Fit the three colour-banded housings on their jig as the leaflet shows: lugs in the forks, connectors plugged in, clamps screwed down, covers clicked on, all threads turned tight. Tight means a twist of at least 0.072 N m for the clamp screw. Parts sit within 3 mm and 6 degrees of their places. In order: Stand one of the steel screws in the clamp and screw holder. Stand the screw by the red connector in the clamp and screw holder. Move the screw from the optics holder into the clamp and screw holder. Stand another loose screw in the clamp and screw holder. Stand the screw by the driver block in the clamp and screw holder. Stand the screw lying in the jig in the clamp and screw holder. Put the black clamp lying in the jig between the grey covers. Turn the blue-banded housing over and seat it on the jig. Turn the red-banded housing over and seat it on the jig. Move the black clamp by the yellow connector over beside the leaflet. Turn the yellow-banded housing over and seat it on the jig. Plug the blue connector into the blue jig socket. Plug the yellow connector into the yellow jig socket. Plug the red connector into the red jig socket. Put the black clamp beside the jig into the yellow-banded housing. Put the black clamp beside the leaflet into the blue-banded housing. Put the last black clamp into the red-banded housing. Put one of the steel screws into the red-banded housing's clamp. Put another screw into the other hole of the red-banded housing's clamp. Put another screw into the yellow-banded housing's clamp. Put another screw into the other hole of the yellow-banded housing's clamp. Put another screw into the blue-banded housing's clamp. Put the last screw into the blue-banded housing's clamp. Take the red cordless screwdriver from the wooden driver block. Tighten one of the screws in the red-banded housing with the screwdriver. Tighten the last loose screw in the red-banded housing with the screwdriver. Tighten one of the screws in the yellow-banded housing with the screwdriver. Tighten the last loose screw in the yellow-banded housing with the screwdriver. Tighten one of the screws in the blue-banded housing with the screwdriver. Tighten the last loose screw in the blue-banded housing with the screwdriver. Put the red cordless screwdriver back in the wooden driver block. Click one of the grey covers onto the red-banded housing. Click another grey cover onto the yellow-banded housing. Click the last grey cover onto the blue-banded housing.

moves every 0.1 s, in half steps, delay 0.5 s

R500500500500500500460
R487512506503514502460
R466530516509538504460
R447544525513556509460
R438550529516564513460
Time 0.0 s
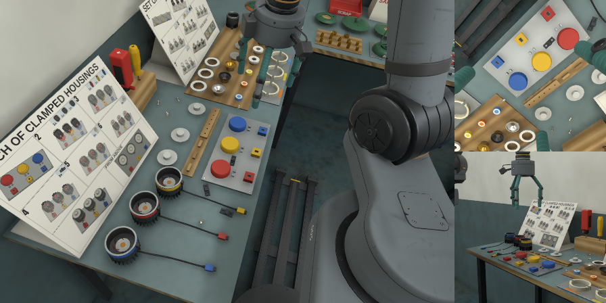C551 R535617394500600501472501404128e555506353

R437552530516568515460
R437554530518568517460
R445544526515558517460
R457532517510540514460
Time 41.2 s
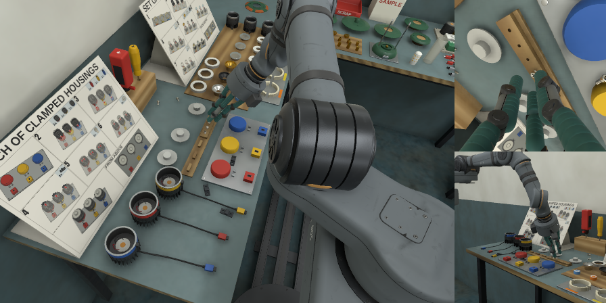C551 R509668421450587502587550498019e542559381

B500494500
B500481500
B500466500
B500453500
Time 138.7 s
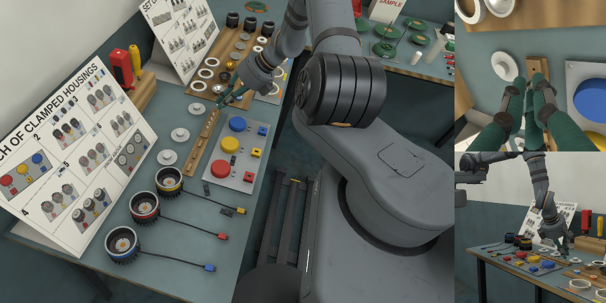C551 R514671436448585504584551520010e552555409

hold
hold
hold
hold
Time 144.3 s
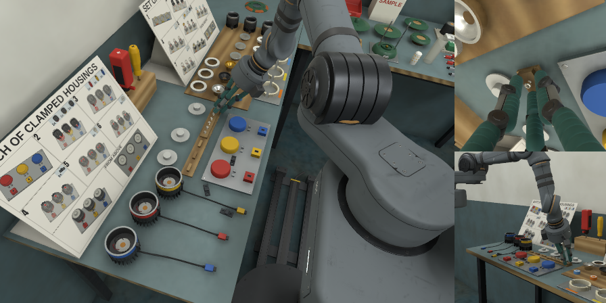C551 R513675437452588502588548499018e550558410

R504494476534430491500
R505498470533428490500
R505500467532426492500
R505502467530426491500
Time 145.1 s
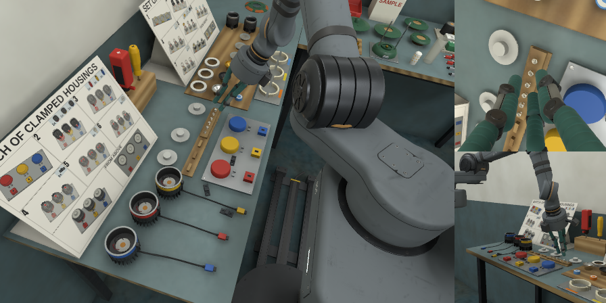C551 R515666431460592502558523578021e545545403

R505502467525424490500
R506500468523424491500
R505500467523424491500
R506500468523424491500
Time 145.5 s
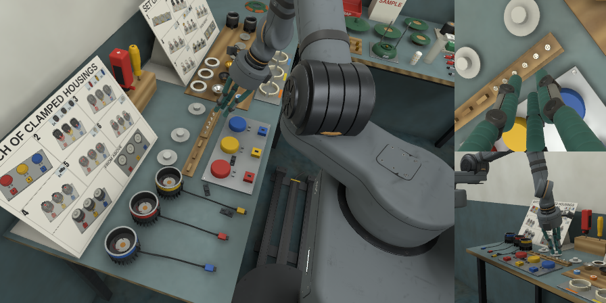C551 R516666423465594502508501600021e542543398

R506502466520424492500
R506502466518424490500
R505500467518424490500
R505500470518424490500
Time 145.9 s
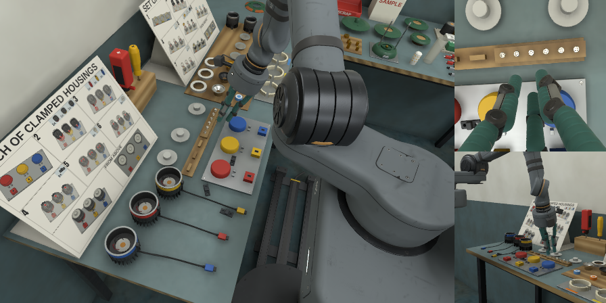C551 R517666417471596502452484587021e538541392

R505500467515424491500
R505502467514422490500
R506502468513422492500
R508502467513422492500
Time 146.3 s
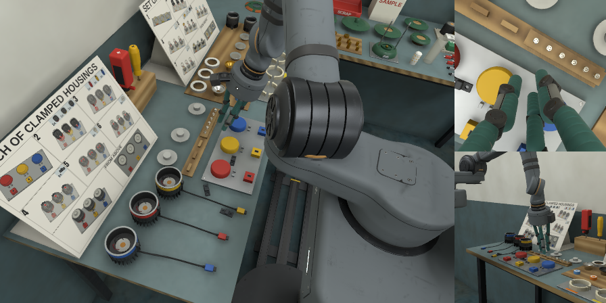C551 R518666409477597501412479543021e535540386

R508500467511422491500
R505500467510422492500
R504500469508422491500
R506500468508422491500
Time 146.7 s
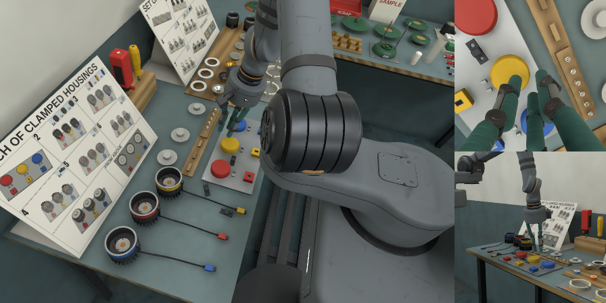C551 R519666403483599501403483485021e532539379

R506502466508422491500
R506502466505422492500
R505502470504422491500
R505508477504422491500
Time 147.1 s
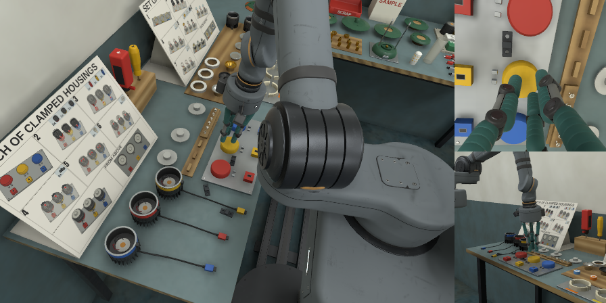C551 R520666396489599501428492432021e530538373

R504514483501426491500
R503518488500434493500
R502518494501450496500
R501510498499476497500
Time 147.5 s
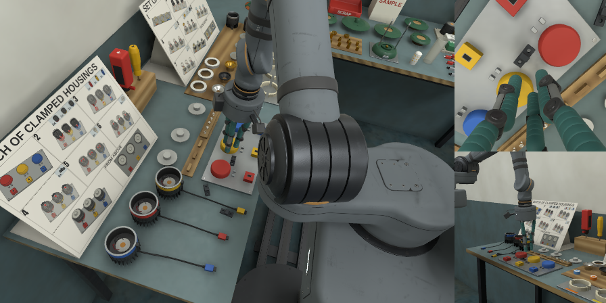C551 R522666389494600501471499404021e528537369

hold
hold
hold
R510512499
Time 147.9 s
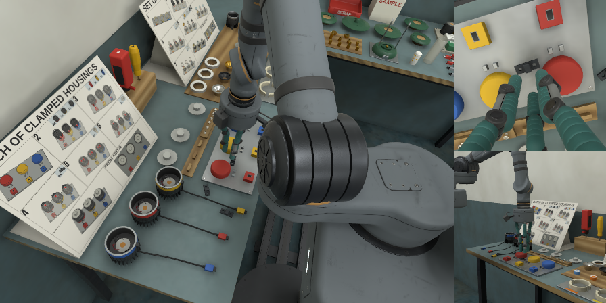C551 R522670386499600501527501404021e525539369

R520526499
R516530501502500501500
R507526500
R501514498e499516497
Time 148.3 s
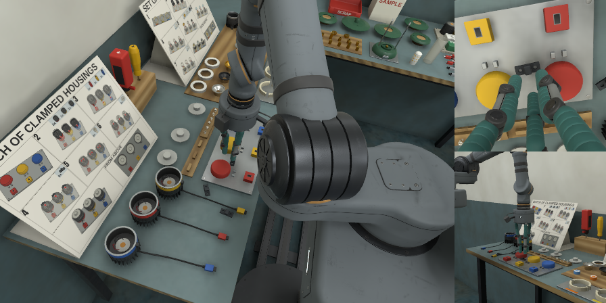C551 R522670386500600500530500405021e524540370

R498504499500500500486
R500502500
hold
hold
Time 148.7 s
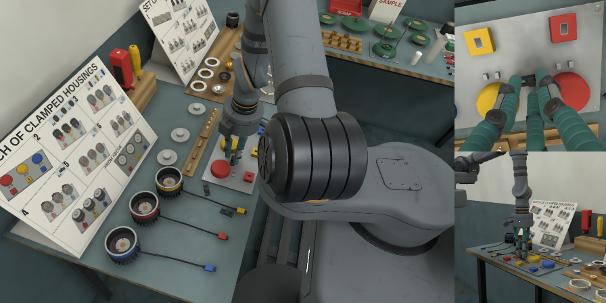C551 R525676386500600501530501405021e527545372

R500502500
hold
R500502500500500500492
R500502500
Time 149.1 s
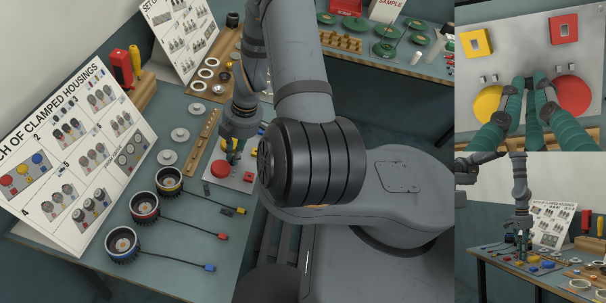C551 R525677386500600501530501405013e527545372

hold
hold
hold
hold
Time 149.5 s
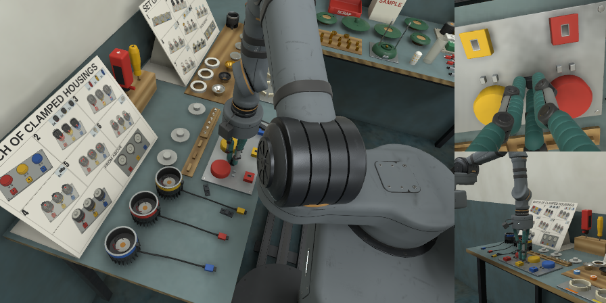C551 R525677386500600501530501405011e527546372

R500482500e500486486
R498462503500498500500
R488454511501488498500
R476460522500476500500
R455476547498468499500
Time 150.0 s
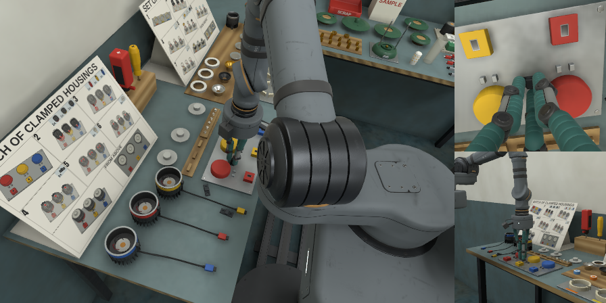C551 R525677386500600501530501405012e526546372

R437494566498464499500
R429502575500462500500
R429502575501462503500
R429500575502460504500
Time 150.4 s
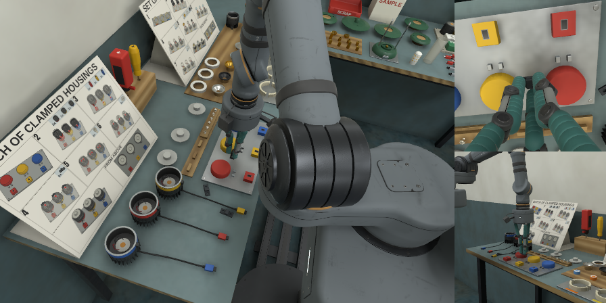C551 R523668388500600502538502408012e525538368

R429502575503460502500
R432514570503458502500
R439528563501458503500
R461540541501464503500
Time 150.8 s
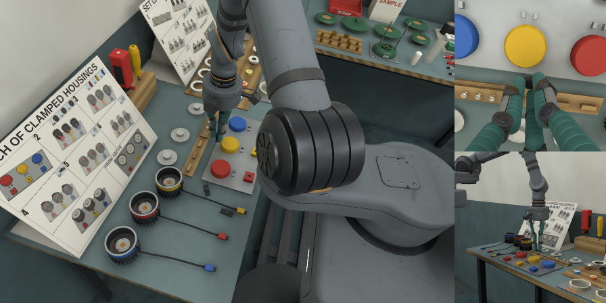C551 R508667404501600500562500422012e516543374

R483544518502474504500
R495528504
R498510499502496501500
hold
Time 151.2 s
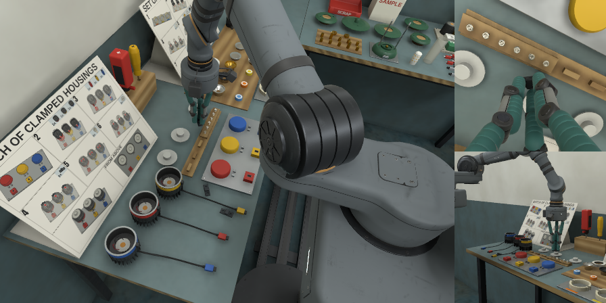C551 R494670419501600501584500445012e508552382

hold
R502508501499502502500
R504514501501504503500
R503512502501504503500
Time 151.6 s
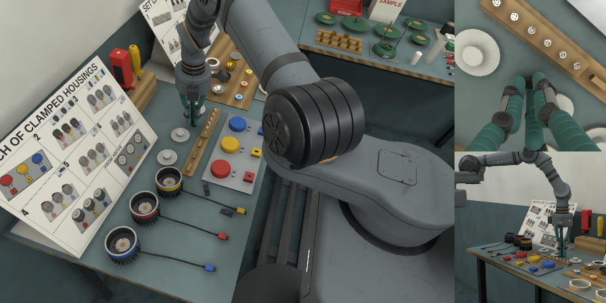C551 R492676421499600501589501455012e508558385

R500508500
R500504500
R500502500500500500510
R500500500500500500509
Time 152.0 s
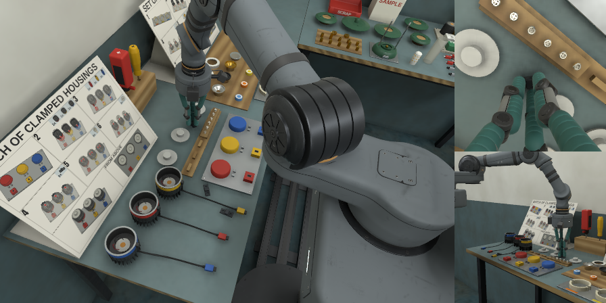C551 R492678421499600501589502455012e508559385

hold
hold
hold
hold
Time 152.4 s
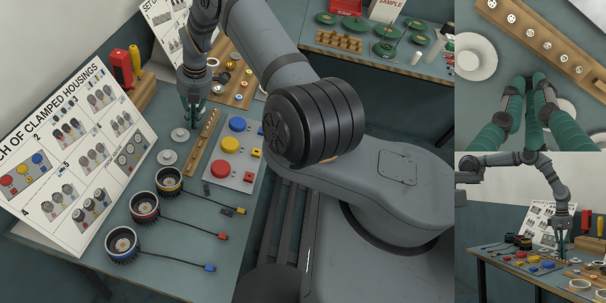C551 R492679421498600501589502454012e508560385

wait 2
R500474500
R500444500e504460483
R500418500
R500404500
R500396500
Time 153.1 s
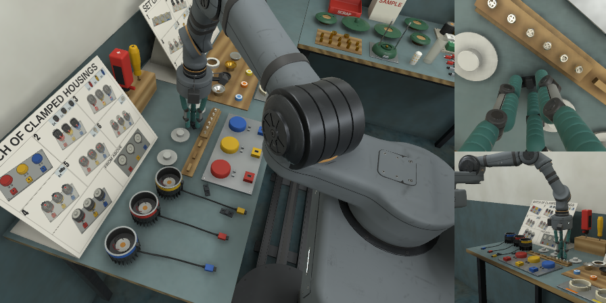C551 R492679421498600501589502454021e508560385

R500394500
R501394498
R501396498
R500414500
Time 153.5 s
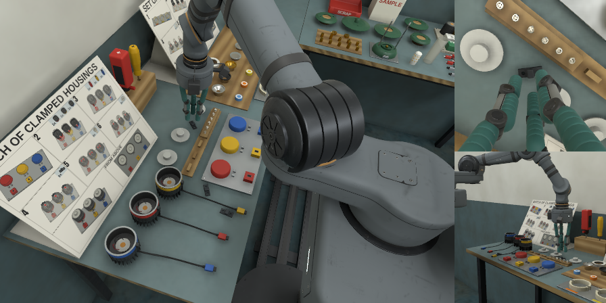C551 R492668421498600502589503454021e509551382

R500438500
R502468501
R500490500
hold
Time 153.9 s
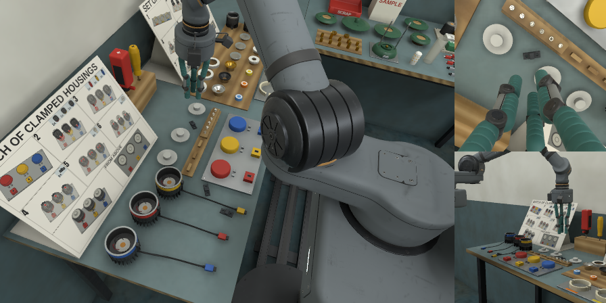C551 R492642421498600502589503454021e512532375

hold
B500501500
B500510500
B500524500
